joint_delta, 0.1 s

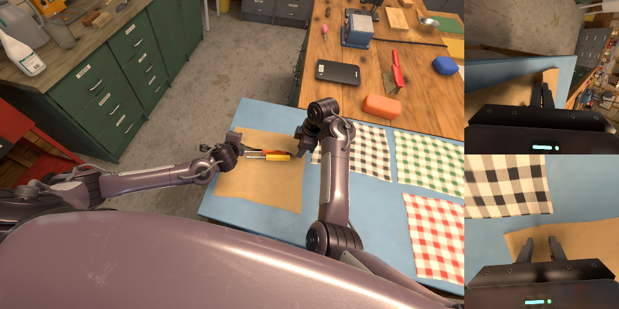R joints 25 -9 1 76 -35 -104 -52, 561 -127 911, 0 0 -100, -100 2 0, 34. L joints 22 39 -66 106 21 -57 -37, 540 115 904, 77 -1 -64, 64 -1 77, 2. Torso joints 822. Base. Camera 121 19 1518, 50 14 -86, 27 -96 0

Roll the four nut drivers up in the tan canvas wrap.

R497509491487501520505497 L500500501499499500501498 B500500500
